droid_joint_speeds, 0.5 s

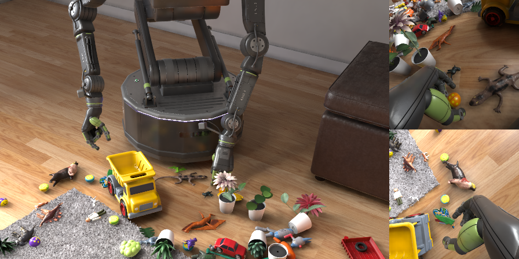R joints -40 31 -8 86 4 -18 146, 188 -355 133, 63 48 -61, -10 -73 -67, 28, tips 15 17 124, 15 76 126, 6 44 74, -10 40 66, -22 40 59. L joints 26 3 -95 28 2 -8 87, 344 41 29, -22 -16 -96, -95 26 17, 30, tips 14 -16 125, 15 -77 125, 6 -44 74, -10 -41 66, -22 -39 59. Torso joints 9. Camera 1688 -386 1119, -82 21 -53, 23 97 3

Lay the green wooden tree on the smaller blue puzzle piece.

[0.00, 0.00, 0.00, 0.00, 0.00, 0.00, 0.00, 0.71, 0.000, 0.000, 0.000, 0.000, 0.000, 0.000, 0.000, 0.000, 0.000, 0.000, 0.000, 0.000, 0.000, 0.000, 0.000, -0.07, 0.03, 0.23, 0.02, -0.26, -0.03, 0.02, 0.69, 0.000, 0.000, 0.000, 0.000, 0.000, 0.000, 0.000, 0.000, 0.000, 0.000, 0.000, 0.000, 0.000, 0.000, 0.000, 0.000]
